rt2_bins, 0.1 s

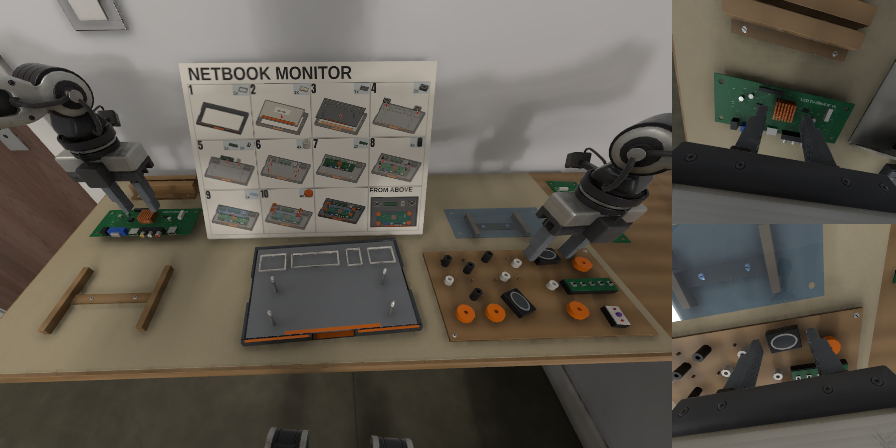R 426 -350 881, 0 0 -100, 15 -99 0, 55. L 469 406 906, 0 0 -100, 9 -100 0, 41. Base. Head 4 47. Camera 119 5 1255, 68 4 -73, 7 -100 0

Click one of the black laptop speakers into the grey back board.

0 128 128 127 128 128 128 127 128 128 128 128 128 128 160 128 128 128 128 128
